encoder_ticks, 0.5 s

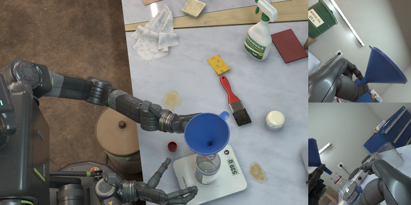R joints 80 34 -116 131 -29 -110 -171, 472 -94 199, 86 51 -4, 51 -85 13, 96, tips 15 -12 123, 21 106 124, 4 107 125, -13 107 122, -28 104 102. L joints 39 15 -40 105 -22 -17 135, 561 -49 307, 31 -93 19, -89 -35 -28, 4, tips 21 -33 124, 19 -59 125, 6 -45 63, -10 -43 56, -22 -42 51. Torso joints 239. Camera 427 -381 1231, 0 46 -89, 99 -13 -7
2961,2430,733,3534,1715,793,101,96,15,-12,123,21,106,124,4,107,125,-13,107,122,-28,104,102,2489,2220,1589,3241,1800,1850,3589,4,21,-33,124,19,-59,125,6,-45,63,-10,-43,56,-22,-42,51,239

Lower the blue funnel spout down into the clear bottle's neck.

2961,2430,733,3533,1716,794,101,96,15,-12,123,21,106,124,4,107,125,-13,106,122,-28,104,102,2464,2212,1596,3228,1790,1871,3582,0,21,-56,115,20,-38,115,6,-44,63,-10,-42,56,-22,-42,51,239
